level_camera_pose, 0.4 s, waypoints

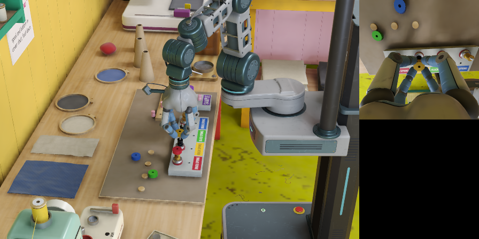R -12 1000 1514, 0 100 0, 81 0 59, 21, tips 0 -20 157, 20 0 157, 0 20 157, -20 0 157. Base. Camera 1096, -1 54 84, 100 1 0
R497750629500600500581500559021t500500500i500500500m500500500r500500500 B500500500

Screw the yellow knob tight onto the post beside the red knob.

R497752629500600500580500560006t500511494i482500491m500482491r517500491
